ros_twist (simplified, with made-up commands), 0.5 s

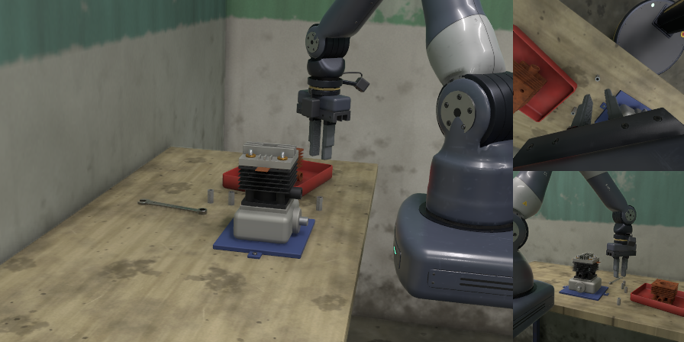R 334 -280 888, 1 0 -100, -75 66 -1, 26. Base. Camera 203 1101 1238, 18 -94 -27, -98 -20 3

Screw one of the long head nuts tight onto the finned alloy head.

twist: {linear: {x: -0.005, y: -0.010, z: -0.141}, angular: {x: 0.00, y: 0.01, z: 0.35}}
gripper: {position: 0.026}
cmd_vel: {linear: {x: 0.000, y: 0.000}, angular: {z: 0.000}}
